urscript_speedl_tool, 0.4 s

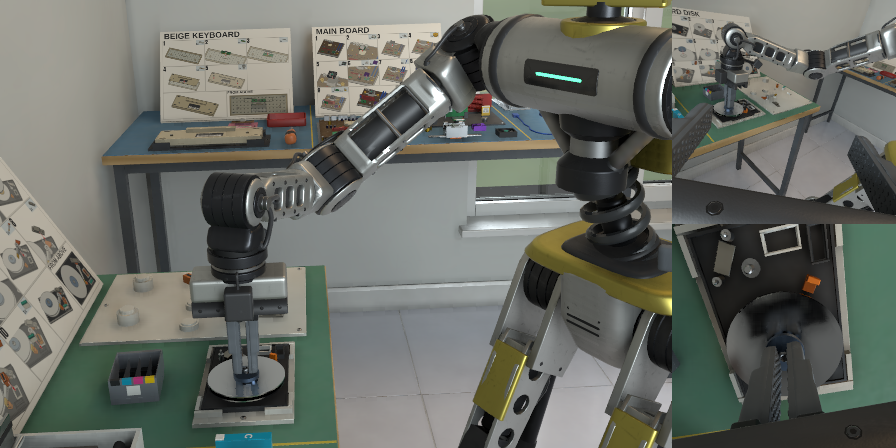R -125 481 819, -1 100 0, 100 1 7, 7. L 310 253 618, -73 10 67, 68 3 73, 110. Base. Camera 1327, -1 35 94, 100 3 0

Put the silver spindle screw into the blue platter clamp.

speedl(in_tool([-0.001, 0.001, 0.000, 0.00, -0.01, 0.02]), a=5) # right
rq_move(255) # right
speedl(in_tool([0.000, 0.000, 0.000, 0.00, 0.00, 0.00]), a=5) # left
rq_move(0) # left
set_base([0.000, 0.000, 0.000])
